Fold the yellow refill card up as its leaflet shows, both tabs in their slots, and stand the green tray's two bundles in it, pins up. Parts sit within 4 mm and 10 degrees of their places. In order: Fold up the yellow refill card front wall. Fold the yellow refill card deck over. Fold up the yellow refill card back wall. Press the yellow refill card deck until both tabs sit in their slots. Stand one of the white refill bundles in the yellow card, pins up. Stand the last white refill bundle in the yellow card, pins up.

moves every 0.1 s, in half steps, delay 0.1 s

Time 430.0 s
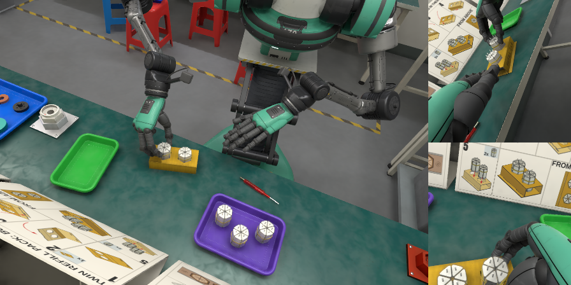C549 R479653375535591476442501419030t515525624i524570625m506570625r490542556l478542551e446602487 L544653389486599493590516541028t555396574i527359600m504347602r483355597l460379588e647641424

R501510502 Ll500501501
R501512502e499498498 Ll500498497
R500508500
R500500500
hold
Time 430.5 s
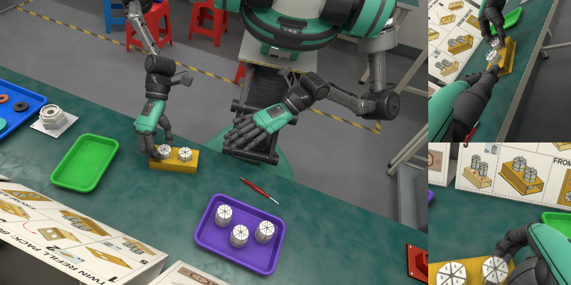C549 R479655375535591476442500419030t515524624i524569625m506570625r490542556l478542551e446602487 L544653389486599493590516541028t555396574i527359600m504347602r483355597l461380589e647641424

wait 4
Rt501519495i499491498m500492498r500501500
Rt500508498i499496499m500496499
Rt500499500i500501500m500501500r500499500
Rt500499500r500499500
R500500500t500499500i500502500m500502500
Rt500498500i500502500m500502500
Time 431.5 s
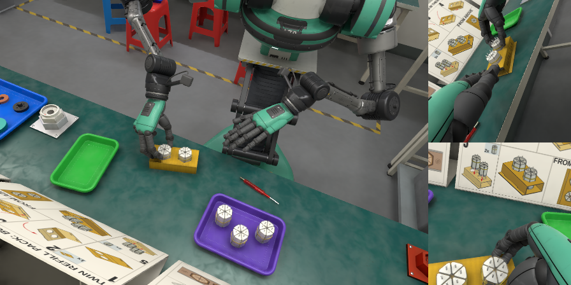C549 R479654375535591476442501419034t515522624i524571625m506571625r490542556l478542551e446602487 L544653389486599493590516541028t555396574i527359600m504347602r483355597l461379588e647641424

Rt500496500i500504500m500504500
Rt500492500i500507500m500509500r500500503l500498504
Rm500511501r500499504l500499503
Rt500496500m500510501r500499507l501498506
Rm500507501l501499503
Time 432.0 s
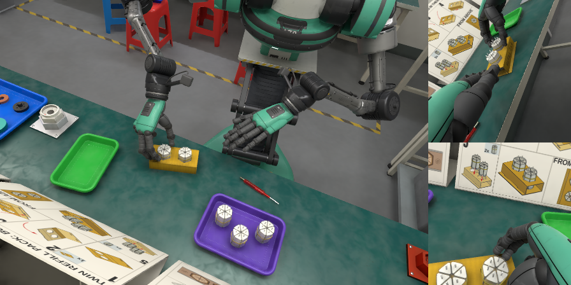C549 R479654375535591476442501419050t515515624i524579625m506580625r490541560l478540554e446602487 L544653389486599493590516541028t555396574i527359600m504347602r483355597l461379588e647641424

Rr500499504l500500502
Rr500500502l500500502 Ll500501501
Rm500502501r500500502l501499502 Ll499498497
Rm500501501r500500502l501499503
Rm500500501
R500486500
R500462500m500499500
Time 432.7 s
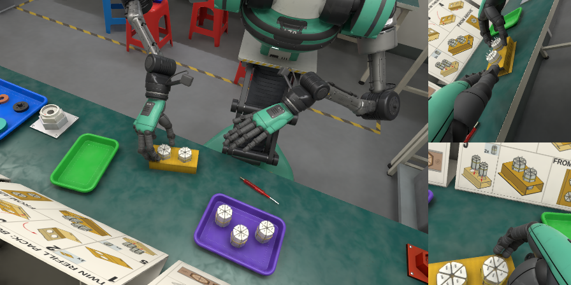C549 R479654375534591476442501419051t515514624i524579625m506583626r490540566l479539559e446602487 L544653389486599493590516541029t555396574i527359600m504347602r483355597l460379588e647641424

R501436504m500497500
R505420514
R511418532
R517422550
R519430563
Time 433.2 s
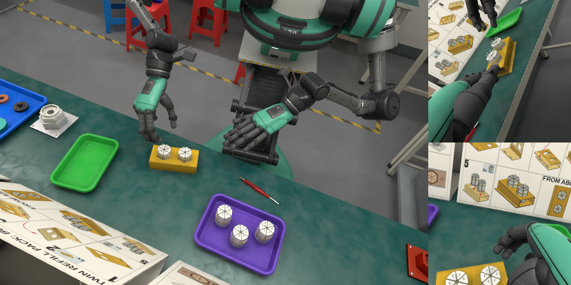C549 R481637380534591476441500419050t515514624i524579625m506580626r490540566l479539559e444594489 L544653389486599493590516541029t555396574i527358600m504347602r483355597l460379588e647641424

R522436566
R520448557
R516460545
R510476527500500497500
hold
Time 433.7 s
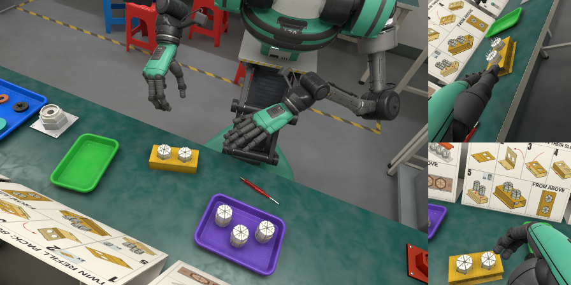C549 R486623394534591476441500419050t515514624i524579625m506580626r490540566l479539559e448567503 L544653389486599493590516541029t555396574i527358599m504347602r483355597l460379588e647641424

R501498502
Li500498497l500501501
Ll500498497
hold
hold
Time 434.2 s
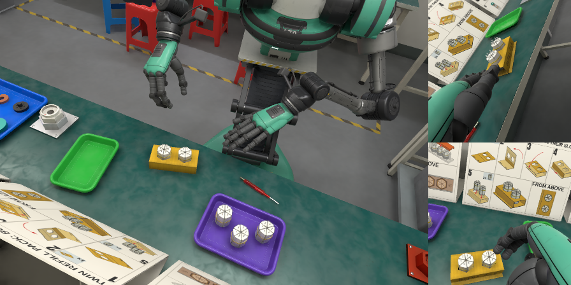C549 R486623394535591476441501419050t515514624i524579625m506580626r490540566l479539559e448566503 L544653389486599493590516541028t555396574i527359600m504347602r483355597l461380589e647641424

hold
hold
hold
hold
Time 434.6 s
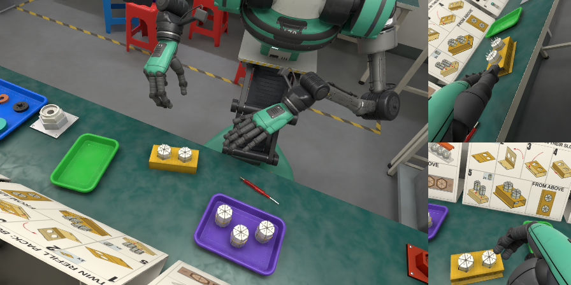C549 R486623394535591476442501419050t515514624i524579625m506580626r490540566l479539559e448566503 L544653389486599493590516541028t555396574i527359600m504347602r483355597l461379588e647641424

hold
hold
hold
hold
hold
hold
hold
hold
hold
hold
hold
hold
Ll500501501
Ll499498497
hold
hold
hold
hold
hold
hold
hold
hold
hold
hold
hold
hold
hold
hold
hold
hold
Ll500501501
Ll500498497
hold
hold
hold
hold
hold
hold
hold
hold
hold
hold
hold
hold
hold
hold
hold
hold
hold
hold
Ll500501501
Ll499498497
hold
hold
hold
hold
Ll500498497
hold
hold
hold
hold
hold
hold
hold
hold
hold
hold
hold
hold
hold
hold
hold
hold
hold
hold
hold
hold
hold
hold
hold
hold
Li500498497
hold
hold
hold
hold
Ll500501500
hold
Ll499498497
Ll499496495
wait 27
Ll500501501
Ll500498497
hold
hold
hold
hold
hold
hold
hold
hold
hold
hold
hold
hold
hold
hold
hold
hold
hold
Ll500501501
Ll499498497
done
